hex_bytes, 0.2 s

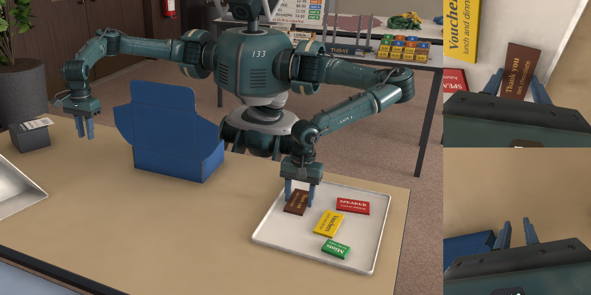R -435 576 1251, -1 100 0, -92 -1 40, 26. L 217 693 1046, -1 100 -2, -91 0 42, 55. Base. Camera 709, 0 45 89, 100 1 0

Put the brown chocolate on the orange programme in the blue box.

800800800800800800C3F8007FF7C28047FF802955800800800
